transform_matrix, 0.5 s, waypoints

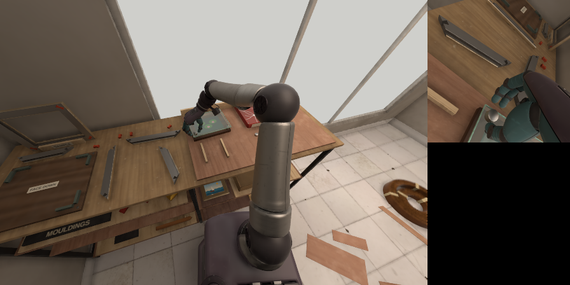R 542 225 73, 1 0 -100, -32 95 -1, 32, tips 15 23 124, 24 70 126, 6 71 125, -10 41 66, -21 39 60. Base. Camera 19 150 609, 64 -3 -77, -5 -100 0
matrix: -0.946 -0.324 0.010 0.542 -0.324 0.946 -0.004 0.225 -0.008 -0.007 -1.000 0.073; gripper: 0.032; thumb: 0.015 0.023 0.124; index: 0.024 0.070 0.126; middle: 0.006 0.071 0.125; ring: -0.010 0.041 0.066; little: -0.021 0.039 0.060
base: 0.000 0.000 0.000

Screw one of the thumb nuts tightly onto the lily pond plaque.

matrix: -0.740 -0.673 -0.002 0.543 -0.673 0.740 -0.005 0.223 0.005 -0.003 -1.000 0.067; gripper: 0.000; thumb: 0.017 0.047 0.118; index: 0.022 0.054 0.122; middle: 0.006 0.055 0.122; ring: -0.010 0.041 0.063; little: -0.021 0.039 0.057
